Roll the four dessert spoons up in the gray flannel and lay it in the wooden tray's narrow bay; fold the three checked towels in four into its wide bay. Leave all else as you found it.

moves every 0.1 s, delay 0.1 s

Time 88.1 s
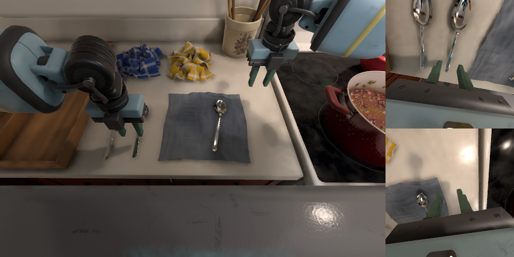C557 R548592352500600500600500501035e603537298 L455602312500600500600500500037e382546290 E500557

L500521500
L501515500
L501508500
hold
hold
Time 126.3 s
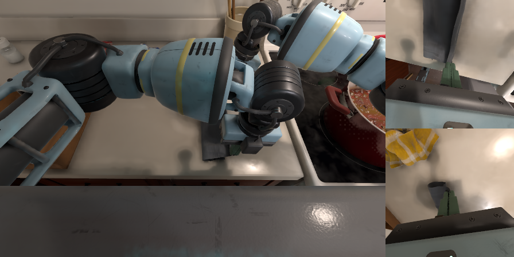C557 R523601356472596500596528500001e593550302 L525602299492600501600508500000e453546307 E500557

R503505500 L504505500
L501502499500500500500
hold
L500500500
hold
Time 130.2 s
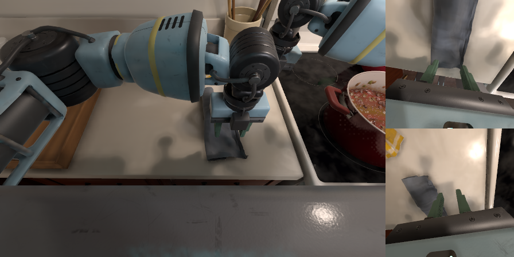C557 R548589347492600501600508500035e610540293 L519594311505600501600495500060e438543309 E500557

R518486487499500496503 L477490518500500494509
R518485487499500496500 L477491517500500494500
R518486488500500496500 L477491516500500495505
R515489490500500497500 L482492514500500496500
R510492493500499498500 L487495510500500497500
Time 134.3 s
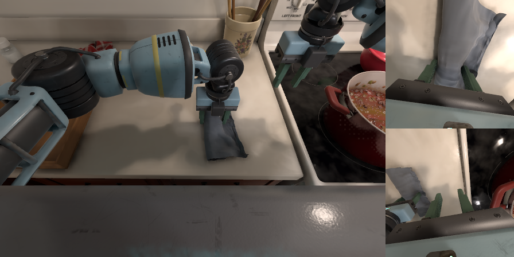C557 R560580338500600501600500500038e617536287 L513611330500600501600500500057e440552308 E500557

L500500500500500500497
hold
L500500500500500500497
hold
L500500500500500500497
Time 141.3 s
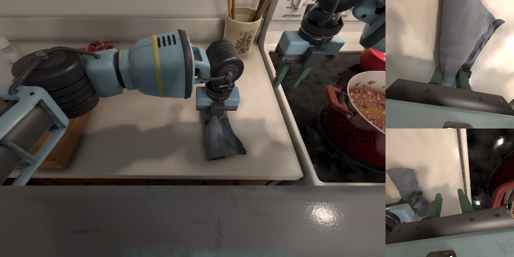C557 R560580338500600501600500500038e617536287 L513611330500600501600500500027e440552308 E500557

hold
L500500500500500500497
hold
hold
L500500500500500500497
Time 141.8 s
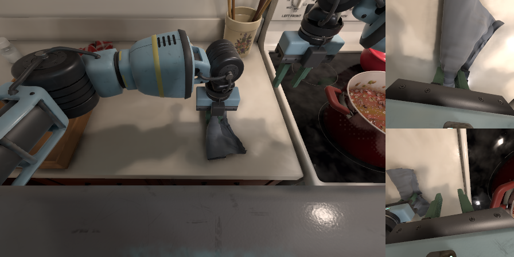C557 R560580338500600501600500500038e617536287 L513611330500600501600500500021e440552308 E500557

hold
L500500500500500500497
hold
L500500500500500500497
hold
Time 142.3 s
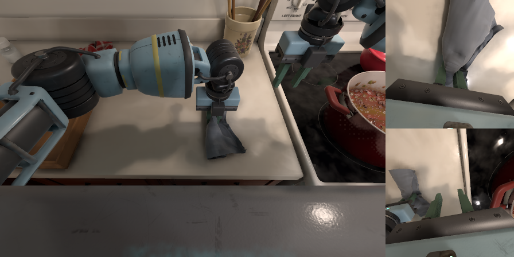C557 R560580338500600501600500500038e617536287 L513611330500600501600500500014e440551308 E500557

L500500500500500500497
hold
L500501500500500500497
hold
hold
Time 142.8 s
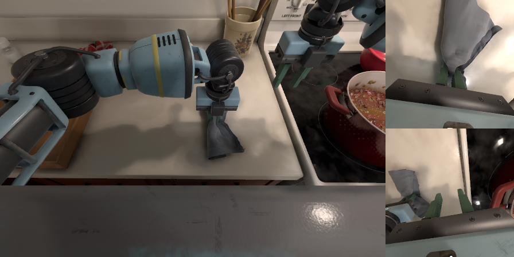C557 R560580338500600501600500500038e617536287 L513611330500600501600500500009e440551308 E500557

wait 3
L500496500
L500490500
L499483500
L498479500500500500497
L497478500
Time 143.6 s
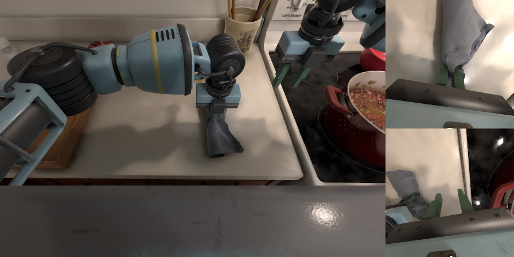C557 R560580338500600501600500500038e617536287 L513606330500600501600500500009e439548308 E500557

L495479500
L490482501
L486485500
L484485500
L483485500
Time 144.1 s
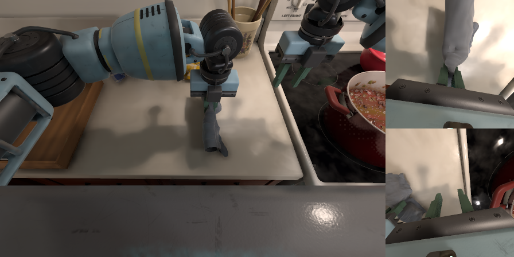C557 R560580338500600501600500500038e617536287 L508597330500600500600500500009e435544309 E500557

L482486500
L483487500
L487489500
L490492500
L495495500
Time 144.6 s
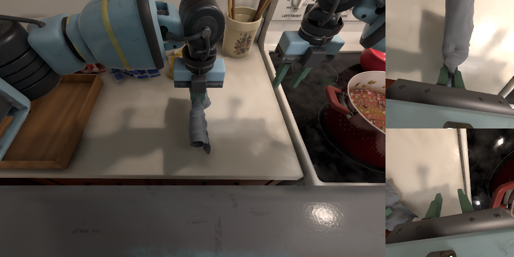C557 R560580338500600501600500500038e617536287 L499589330500600501600500500009e425540308 E500557

hold
L500500500
hold
hold
hold
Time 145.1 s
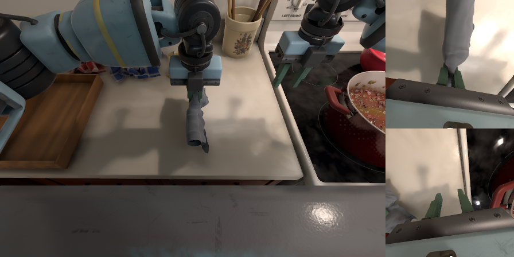C557 R560580338500600501600500500038e617536287 L498588330500600500600500500009e425540308 E500557

hold
hold
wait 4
L495498500500496500500
L489496500500492500500
L483494500500488500500
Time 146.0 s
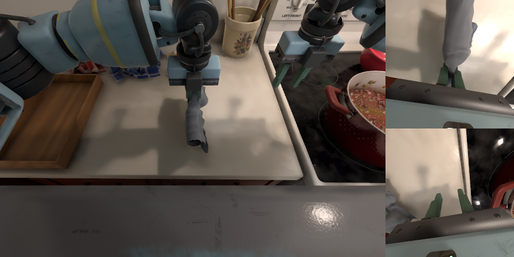C557 R560580338500600501600500500038e617536287 L497588330500600500600500504009e424540308 E500557

L479492500500484500500
L476492500500482500500
L476492500500482500500
L477492500500482500500
L477493500500483500500
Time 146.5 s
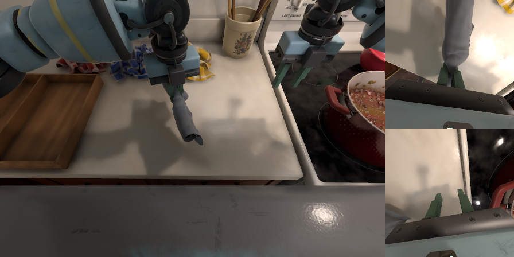C557 R560580338500600501600500500038e617536287 L483584330500600500592500538009e411538306 E500557

L477495500500483501500
L477496500500482501500e481495493
L478497501500482500500e480496492
L478498501500482500500e481498492
L478499500500482500500
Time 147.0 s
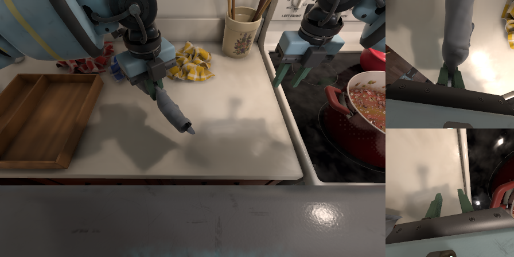C557 R560580338500600501600500500038e617536287 L471582330500600500574500567009e400537302 E500557

L478499500500482500500
L478499500500483500500
L478499500500483500500
L478499501500482501500
L478499501500482501500
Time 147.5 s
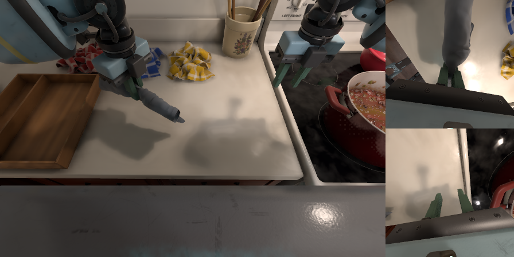C557 R560580338500600501600500500038e617536287 L458582330499600500547500588009e391537296 E500557

L478500500500483500500
L478500500500483500500
L478499500500482500500
L478499501500482500500
L478499501500483500500
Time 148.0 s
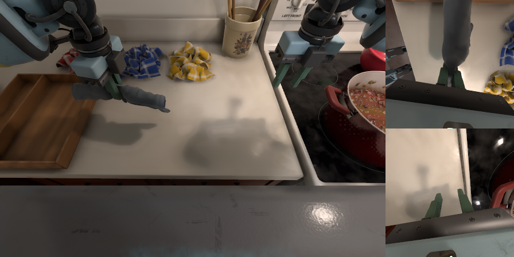C557 R560580338500600501600500500038e617536287 L446582330500600500515500599009e382538290 E500557

L477499500500483500500
L477500500500482500500
L477500500500482501500
L477499501500482501500e487497487
L478499501500482500500e488497487
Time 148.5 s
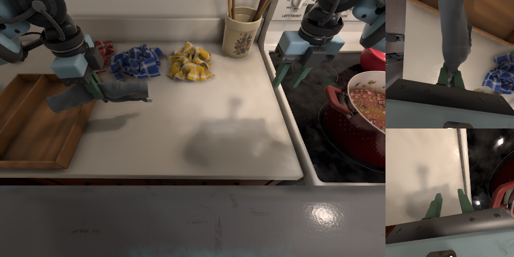C557 R560580338500600501600500500038e617536287 L434582330499600500484500599008e376538284 E500557

L477500500500483500500e488499487
L477500500500483500500
L477499501500482500500
L476498501500482500500
L476500500500483501500
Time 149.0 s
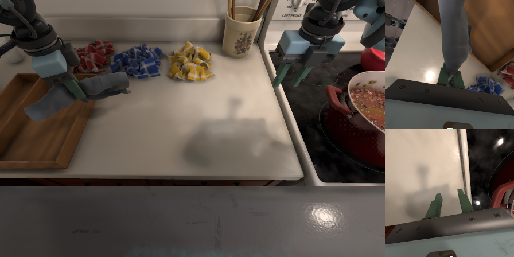C557 R560579338500600501600500500038e617536287 L420582330500600500449501586008e368537276 E500557

L477500500500483501500
L477500501500482500500
L477500501500482500500
L476500500500482500500
L476500500500482500500
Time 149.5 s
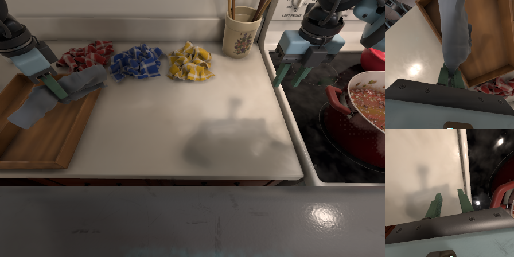C557 R560579338500600501600500500038e617536287 L407582331500600500423500563008e363538269 E500557

L475501500500482500500
L475501500500483500500
L474502500500483501500
L473504500500482501500
L472505500500482500500e495498489
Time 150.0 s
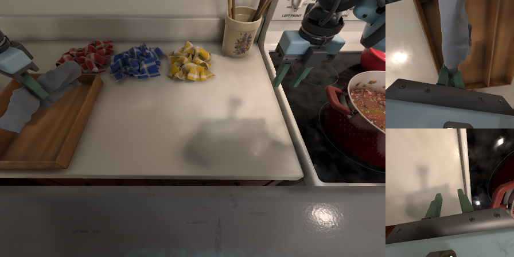C557 R560579338500600501600500500038e617536287 L394583331500600500407500537008e360539264 E500557

L472504501500483500500
L473503501500483500500
L473507500499484500500
L472508500500487500500
L471512500500491500500
